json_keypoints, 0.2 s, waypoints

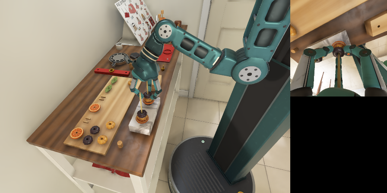R 337 -151 929, 0 0 -100, -100 2 0, 32, tips 0 -25 152, 21 12 152, -21 12 152. Base. Camera 478 296 1356, -20 -70 -69, -94 34 -7
{"arm": {"points": [337.3, -151.3, 1049.2, 363.6, -151.9, 929.2, 311.3, -150.9, 929.2], "thumb": [0.0, -25.1, 151.7], "index": [21.1, 12.2, 152.3], "middle": [-20.6, 11.9, 152.0]}, "base": [0.0, 0.0, 0.000]}

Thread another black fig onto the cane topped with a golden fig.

{"arm": {"points": [337.2, -151.2, 1061.2, 364.6, -151.9, 941.2, 310.2, -150.8, 941.1], "thumb": [0.0, -26.6, 151.6], "index": [21.8, 12.5, 152.1], "middle": [-21.2, 12.2, 151.7]}, "base": [-0.2, 0.0, 0.000]}
